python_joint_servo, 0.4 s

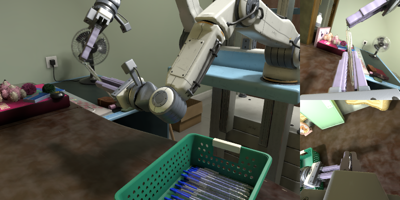R joints 2 15 103 30 25 -8, 828 -151 281, 63 19 -75, -16 -92 -37, 4. L joints -5 60 79 97 87 66, 804 -106 209, 3 -100 4, -90 -1 44, 10. Torso joints 611. Camera 1161 473 387, -64 -69 -33, -73 69 -2
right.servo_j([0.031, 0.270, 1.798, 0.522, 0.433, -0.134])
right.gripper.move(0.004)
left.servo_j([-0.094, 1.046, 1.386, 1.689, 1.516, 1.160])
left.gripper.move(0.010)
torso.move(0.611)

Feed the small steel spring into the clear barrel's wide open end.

right.servo_j([0.026, 0.269, 1.815, 0.533, 0.417, -0.144])
right.gripper.move(0.000)
left.gripper.move(0.007)
